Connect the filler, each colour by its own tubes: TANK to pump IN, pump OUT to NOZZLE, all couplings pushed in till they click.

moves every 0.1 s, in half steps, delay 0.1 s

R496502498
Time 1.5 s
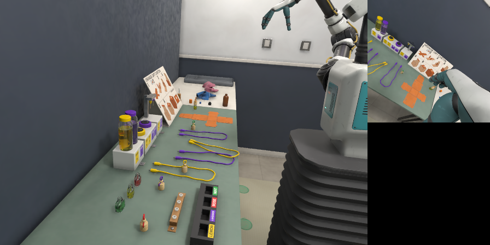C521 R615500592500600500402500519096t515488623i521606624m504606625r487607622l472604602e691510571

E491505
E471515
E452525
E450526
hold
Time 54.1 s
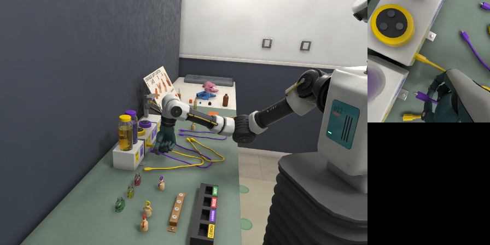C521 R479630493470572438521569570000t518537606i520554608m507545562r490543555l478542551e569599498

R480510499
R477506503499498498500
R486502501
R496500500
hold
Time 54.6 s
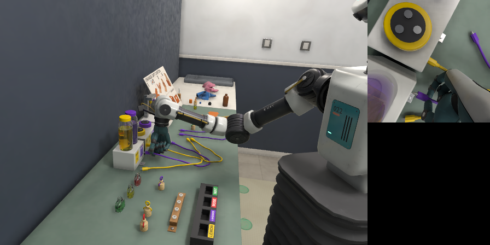C521 R475631493474571435522570568000t518537606i520554608m507545562r490543555l478542551e561597493

hold
R499502498
R496504500
R491502499
R491500499
R494500500
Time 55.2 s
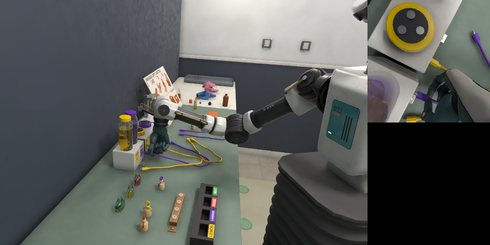C521 R473632493474571435522570568000t518537606i520554608m507545562r490543555l478542551e559596492

R496498500501502502500
R496498500504510509500
R495500498504516516500t502513493i502487492
R496498500503512512500t503515491i502485490
Rt503517490i503483489
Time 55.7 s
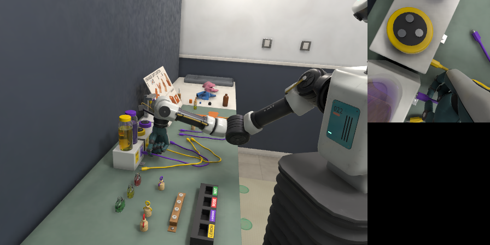C521 R472632493466571438523570568000t516537606i519554608m507545562r490543555l478542551e561598492

Rt504519488i504482487
Rt505521486i505480485
hold
Rt504518489i504482488
Rt504516490i504484489
R494498500t504515491i503485490
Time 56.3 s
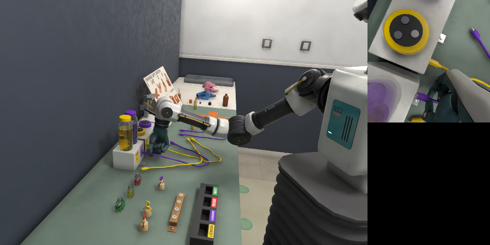C521 R471632494464570439523570567000t516538606i519554608m507545562r490543555l478542551e562598493

R489496500t504514492i503485491
R485496500i503486491
R481494501t504513493i503486492
R480494499
R480492499i503487492
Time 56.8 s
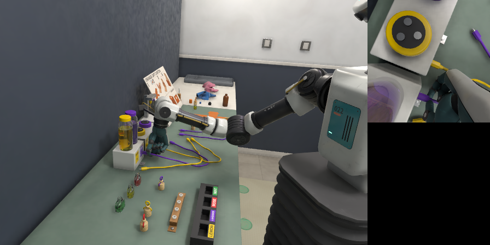C521 R470632494464570439523570567000t515538606i519554608m507545562r490543555l478542551e561598492

R478490498501500504500
R478490498
hold
R482494498
hold
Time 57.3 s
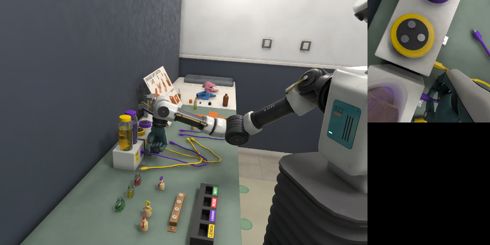C521 R469631494464570439523570567000t514539606i519555608m507545562r490543555l478542551e559597490

hold
R490496497
R495498498
R501498497
R504500499t504511494
R506500498
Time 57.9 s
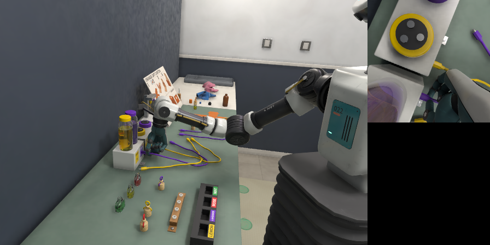C521 R469631494463570439523570567000t515539606i519555608m507545562r490543555l478542551e560598491

hold
R506500498t503510494i503487493
Rt503512493i503486492
hold
Rt503512493
R504500499
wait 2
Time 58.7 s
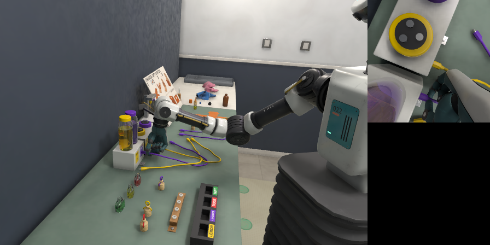C521 R470631494463570439522570567000t516538606i519554608m507545562r490543555l478542551e561598492

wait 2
Rt502509495i502490494m500499502r500499502l500499501
Rt502501498i501499497m500498507r500496503l501497503
Rt501494500i499507499m500500508r500498508l501498507
Rt501493501i498509500m500500509r500499508l501499507
Rt500493501i498508500
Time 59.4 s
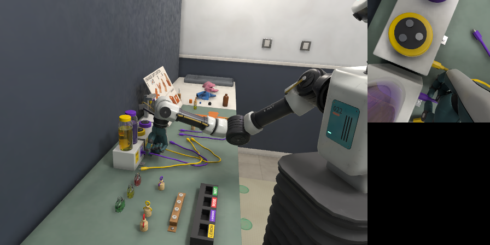C521 R470631494463570439522570567002t517534606i519558607m507544570r490540561l479539556e561598492

R502500499t500497500i499503500m499500502
Rm499500501r500500501l500500501
Rt500501500r500500501
R507490508
R517478517
R522472517507502506500
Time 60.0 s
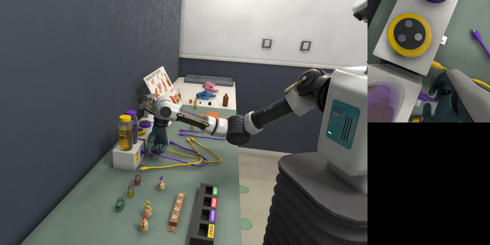C521 R470631495463570439522570567008t517530606i518564608m506544574r490540566l478539559e562598493

R521472509513506512500t500499500i500501500
R519476499519508516500
R518478491523510519500t500498500i500502500
R516478485524512523500
R516478485524512523500
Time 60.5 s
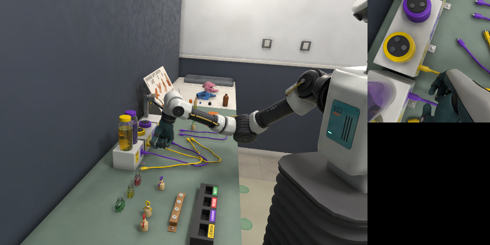C521 R475624497452573451519563575009t517530606i518565608m506544574r490540566l478539559e571600499

R516480487526512522500t500499500
R516482487526512522500t500499500i500501500
R516482487524510523500t500499500
R516480487523510521500t500499500
R513482489521510520500
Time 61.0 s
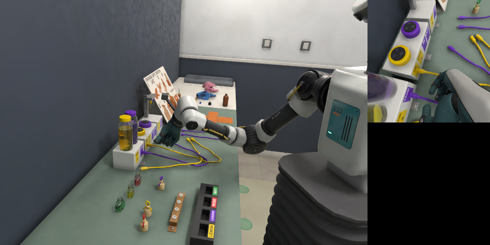C521 R478618495433569474516548586012t517528606i518566608m506544574r490540566l478539559e579609493

R509486490517510517500
R508494493512506508500
hold
R500502500501500502500
R500502500
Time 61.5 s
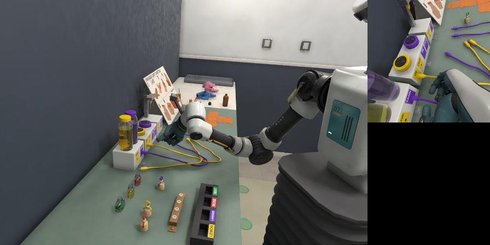C521 R481614493424564487517538591012t517528606i518566608m506544574r490540566l478539559e582614484

hold
hold
R502504493504496500500
R504506488511490500500
R506510483514484499500
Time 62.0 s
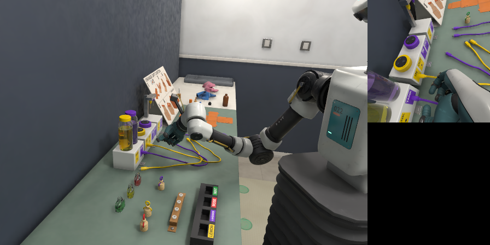C521 R480614493424564487515537592012t517528606i518566608m506544574r490540566l478539559e583615484

R508512482519480499500
R507516480522478500500
R506516478522478500500
R508514477522478500500
R508514477522478500500
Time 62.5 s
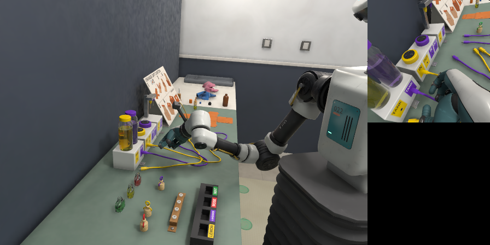C521 R482618488427567485498520598012t517528606i518566608m506544574r490540566l478539559e589618479

R506514478520478501500
R507514480520480501500
R506512483515484500500
R506508487511488500500
R503504492507492502500
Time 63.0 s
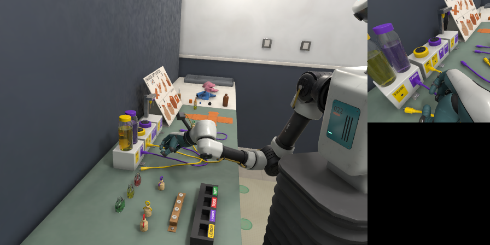C521 R484621483430570484480503598012t517528606i518566608m506544574r490540566l478539559e595621475

hold
R501502497500500500500
hold
R499502498
R492506497502498493500
R483512494503498486500
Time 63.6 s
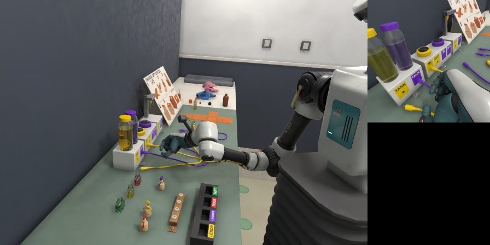C521 R484622482431571484476500597012t517528606i518566608m506544574r490540566l478539559e597621475

R471520492506496478500
R464524491509496473500
R461526489508494471500
R461526489508494471500
R468528491507496476500
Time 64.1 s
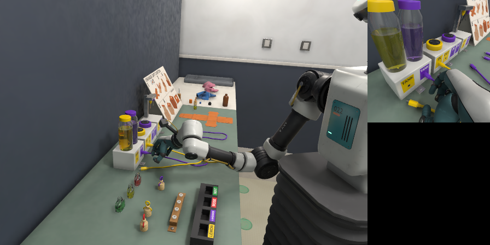C521 R476628480450585485472500596012t517528606i518566608m506544574r490540566l478539559e584620468

R476528493505496481500
R484532493504498488500
R492534497
R497536497
R499532498
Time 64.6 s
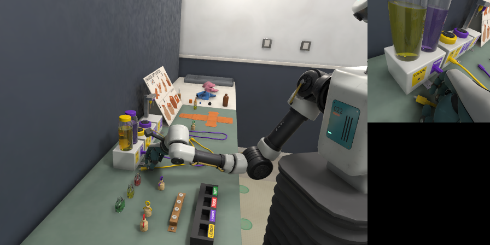C521 R471637479461591488470500595012t517528606i518566608m506544574r490540566l478539559e575617463

R499520498
R502508499
hold
Rt500505500i500495500
hold
Ri500495500
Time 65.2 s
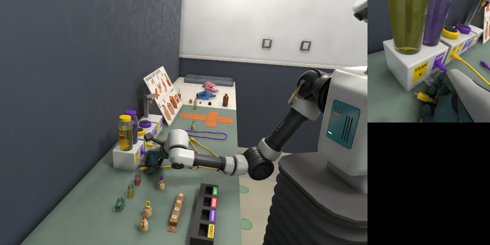C521 R471640479461591488470500595011t518528606i518565608m506544574r490540566l478539559e576617462

Ri501495500
Rt500501500i501495500
Rt500502500i501495500
Rt500503500i500495500
R501502497t500504500i500495500
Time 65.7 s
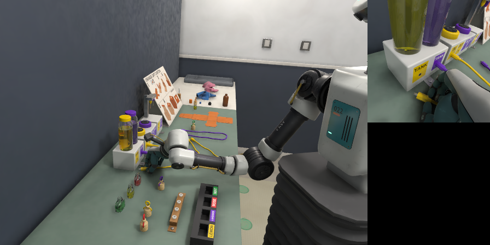C521 R471640479461591488470500595002t518533606i519558608m506544574r490540566l478539559e576618462

Rt500499500i500499500
Rt500502498i500498498m500500499r500500499l500500499
Rt500505497i501495496m501500497r500500497l501500497
hold
Rt500503499i501497499m500500497r500500497l501501497
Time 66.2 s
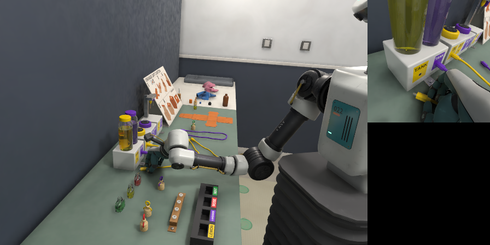C521 R471640479461591488470500595000t518535606i519555607m506544573r490540565l479539558e576618462

Rm500500497r500500497
Rm500500497l500500498
Ri500497499m500500497r500500497l500500498
Rm500500497r499501498
R500494500t500505498i500495498
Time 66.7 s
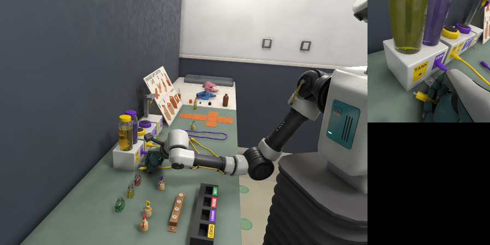C521 R471640479461591488470500595000t518535606i519555607m507544568r491540560l479540554e576618462

R502472499t501509496i502492496
R504454499500504504500t501511495i502490495m500501498r500501498l500501499
R510452498501514513500i502490494l500501498
R516460498499524520500t501511495m500501498r500501498
R519468499498528522500r500501498
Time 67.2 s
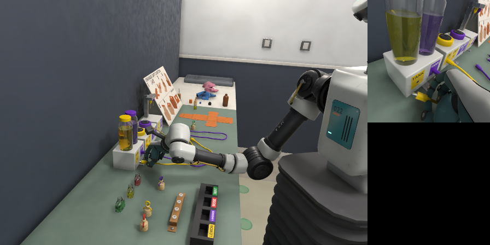C521 R471632479457590490475499597000t518536606i520554607m507545564r490542558l478541553e575617462

R519472499498528522500m500500499
R518474497498528522500r500501499l500501499
R516476498499528524500
R516476498501528523500
R516478498500526522500
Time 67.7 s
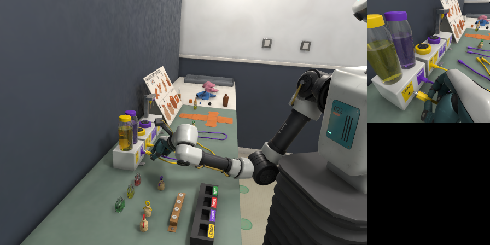C521 R475624480438578502501498600000t518536606i519554607m507545563r490543556l478542551e579619457

R512482497498520516500
R508488499498514512500
hold
hold
hold
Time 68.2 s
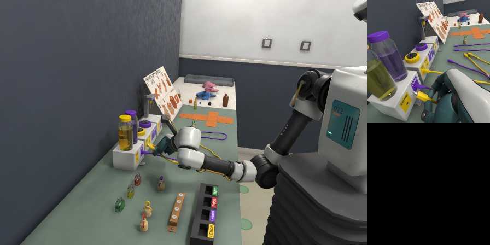C521 R478619480429569512517500598000t518536606i519554607m507545563r490543556l478542551e580620453

R501506497499502492500
R499510498497502482500
R497514499496502474500
R497518499495502470500
R496520500493504466500
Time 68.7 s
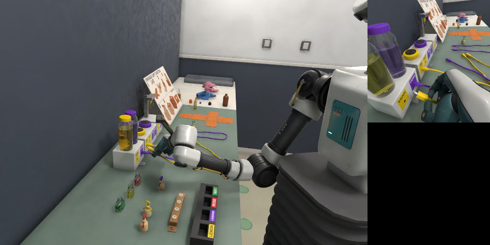C521 R477621480438577512519500598000t518536606i519554607m507545563r490543556l478542551e576618453

R496520501493504466500
R496520501493504466500t501512494i502489494
R498520501493504466500t501511494i502490494
R497518499494502468500
R496520500495502472500
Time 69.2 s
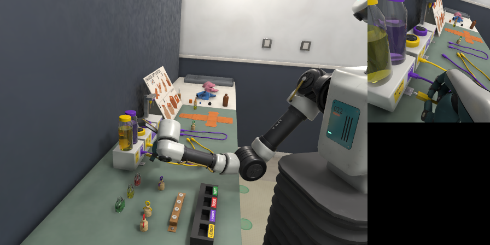C521 R477627480465593508522500598000t518536606i520554608m507545563r490543556l478542551e564611452

R492516501496502478500
R488512503496502484500
R482508503498502490500
R479506502
R487504501
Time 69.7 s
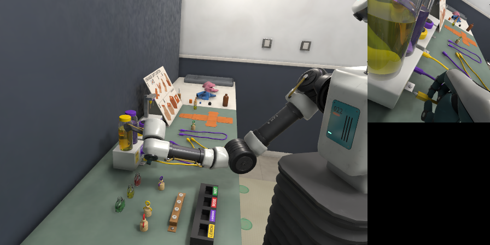C521 R475632481484599505524499597000t518536606i519554607m507545563r490543556l478542551e555604452

R496502500
R502500499
hold
R502500499
R498500501
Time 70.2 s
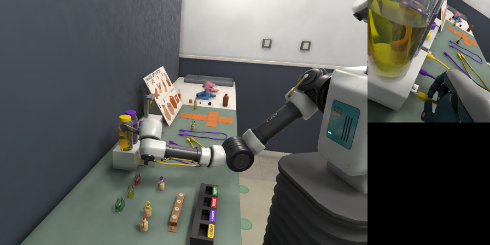C521 R473632481484599505524499597000t518536606i519554607m507545563r490543556l478542551e553603452

R494502500
R494502500
R494500500
R494498500
R496498500501500502500
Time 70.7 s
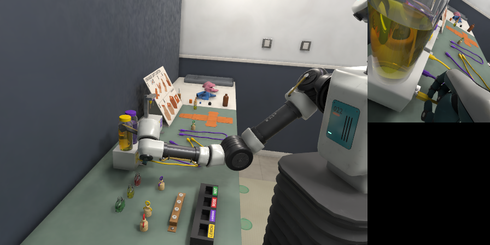C521 R471632482484599505524499597000t518536606i519554607m507545563r490543556l478542551e552602452

R496500500502500510500
R495500498505500517500t502512493i502488493
R497500497503500514500t502514492i502486491
Rt503516491i503484490
Rt504518489i504483488
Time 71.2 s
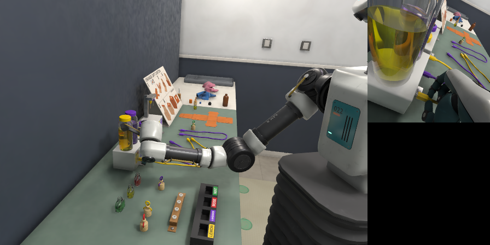C521 R470632482476597507524499597000t517537606i519554608m507545563r490543556l478542551e554604452

Rt504520487i504481486
Rt504521486i504480485
Rt504519489i504482488
R497498499t504517490i504484489
R493498498t503515491i503485490
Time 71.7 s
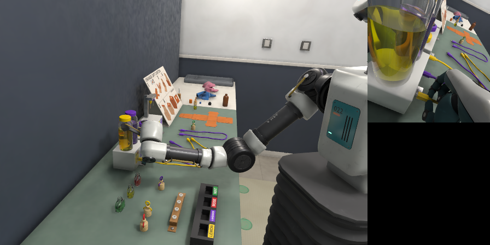C521 R470632482476597507524499597000t516537606i519554608m507545563r490543556l478542551e554604452

R489496500i503485491
R487494499t503514492i503486491
R482494498
R482496498t504513493i503486492
R481496497
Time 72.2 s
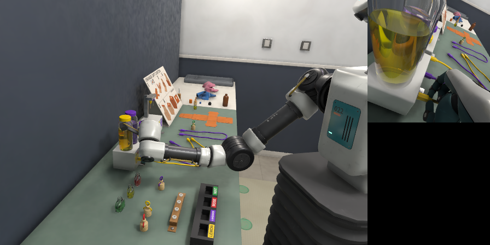C521 R468632482476597507525499597000t515538606i519554608m507545563r490543556l478542551e552602452

R480496497i503486492
R479496496
hold
R484496498
hold
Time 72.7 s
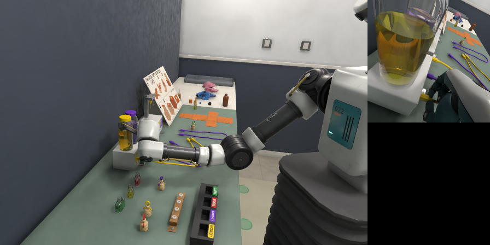C521 R467632482476597507525499597000t514538606i519554608m507545563r490543556l478542551e551601451

hold
R490496497
R497498497
R501498497
R506500498t504512493
R506500498
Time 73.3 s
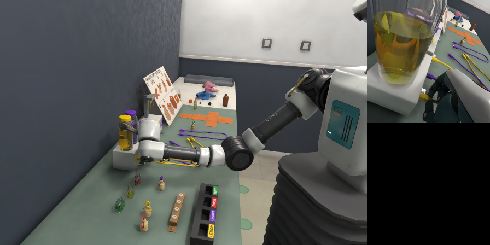C521 R468632482475597507524499597000t515537606i519554608m507545563r490543556l478542551e552602452

R507500497
Rt503511494i503488493
Rt503513493i503487492
hold
hold
R504500499
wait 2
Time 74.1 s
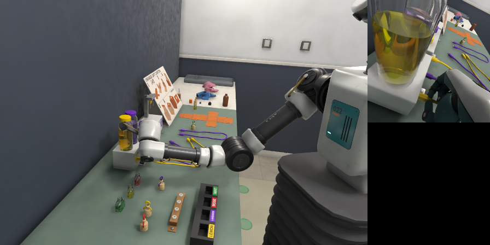C521 R468632482475597507524499597000t516537606i519554608m507545563r490543556l478542551e553603452

hold
Rt503512493i503488492
Rt502506496i501495495m500499503r500498502l500499501
Rt502498500i500505498m500499504r500498506l501498504
Rt501494500i499509499m500499509l501497508
Rt501494501i499509500m500500505r500499504
R502500499r500500502
Ri500502500m500500502r500500502l500500502
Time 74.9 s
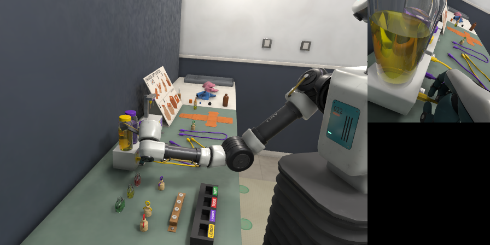C521 R468632482475597507524499597005t518532606i518562607m507543571r490541562l479539558e553603452

Rm500500504r500500502
R504494499i500499500r500500502
R511478496r500500502
R516468496501498504500i500500501
R519466494503498512500
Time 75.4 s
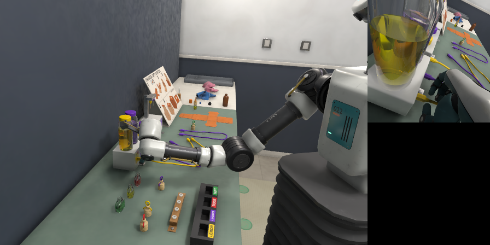C521 R469630482475597507524499597008t518530607i518563607m507544574r490541565l478539560e553603452

R521468494504498522500t500499499i500501500
R523474493505496528500
R524478495506496532500t500498500i500502500
R522478496507496534500
R522478496507496534500i499502500
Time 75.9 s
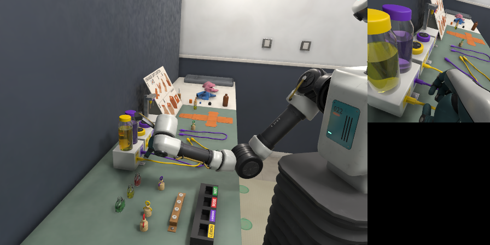C521 R473621481456589509521500598010t518529606i518565608m507544575r490541566l478539560e563611453

R521478494507496534500
R521480494506496532500t499499500
R517484495507498528500
R514488497506498519500
R507494497502498510500
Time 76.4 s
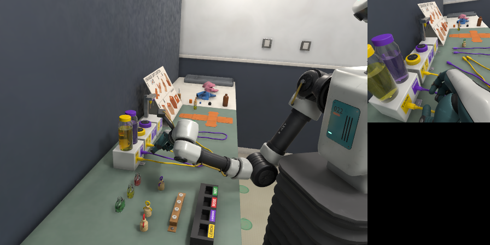C521 R477615480432572512518500598012t517528607i517567608m507544575r490541566l478539560e577618453

hold
hold
hold
hold
R507492502502504506500
R510482504503506512500
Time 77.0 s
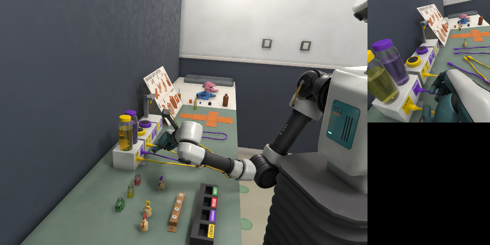C521 R478614480429569512517500599013t517527607i517567608m507544575r490541566l478539560e579619453

R515476505503508514500
R517474506503508514500
R515478505503508514500
R510484504502506510500
R507492502
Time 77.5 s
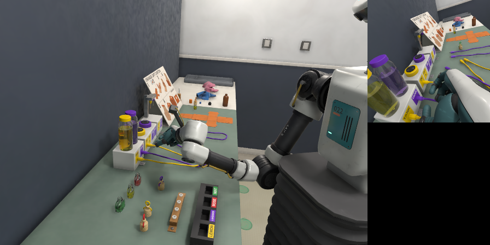C521 R481608482422560519524500597013t517527607i517567608m507544575r490541566l478539560e581620453

R504498499501500502500
hold
hold
B501500499
B504500491
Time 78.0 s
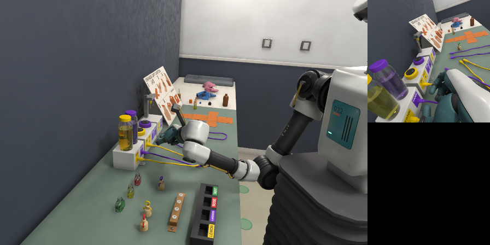C521 R482607482421558520525500597013t517527607i517567608m507544575r490541566l478539560e582620453

B510501477
B517502460
R497502497 B523502447
B527502438
B529502434
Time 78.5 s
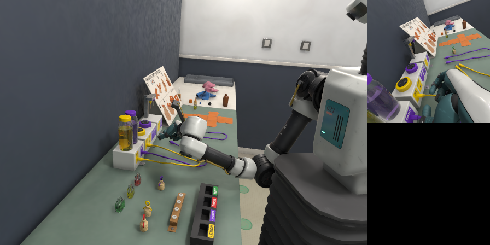C521 R484606496424558529535500594013t517527607i517567608m507544575r490541566l478539560e580620455

B529501434
B527501438
B523501447
B517501461
B510501476
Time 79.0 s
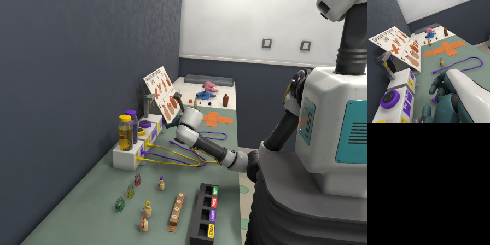C521 R493607524433558546556500583013t517527607i517567608m507544575r490541566l478539560e577620462

hold
hold
hold
hold
hold
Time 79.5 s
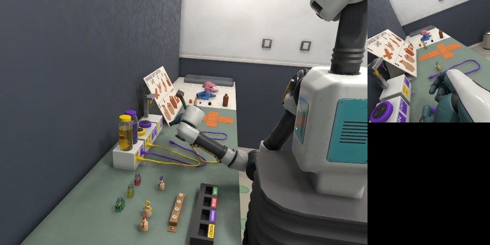C521 R496606529435558549560500580013t517527607i517567608m507544575r490541566l478539560e577620463

R509518497496506496500
R521536499493510490500
R530550499490514487500
R531554498489516486500
R525548498489514489500
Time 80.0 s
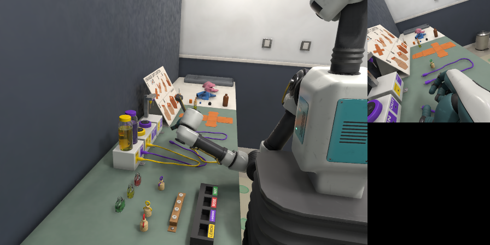C521 R500613529441564550565500576013t517527607i517567608m507544575r490541566l478539560e578621463

R518536499492510491500
R511520500496506496500
hold
hold
R500500497
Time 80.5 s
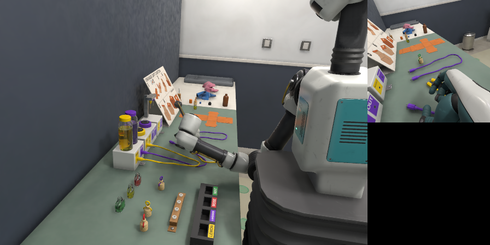C521 R504621529450571550571500571013t517527607i517567608m507544575r490541566l478539560e579621464

R499500499499500499500
R496506504494500494500
R489514511489500489500
R481520518485500484500
R478524524480500480500
R477526525479500478500
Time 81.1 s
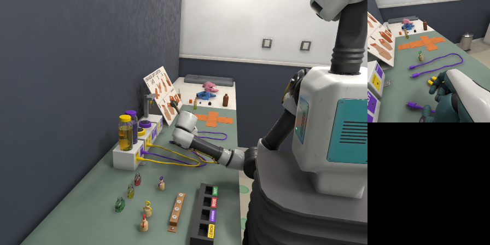C521 R502624531456578545571500571013t517527607i517567608m507544575r490541566l478539560e574619467

R477526525479500478500
R483528520483500483500
R487528515487500487500
R491532508
R496534504
